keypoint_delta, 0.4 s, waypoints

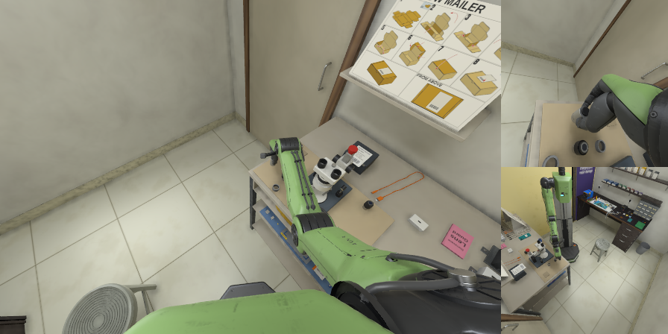R 100 699 535, 0 100 0, -9 0 100, 11, tips 15 29 124, 15 65 125, 6 45 63, -10 42 56. Base. Camera 822, 0 82 58, 100 0 0

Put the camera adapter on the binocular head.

R588396469501499504512500482t501512497i502489497m500500500r500500500 B500500500
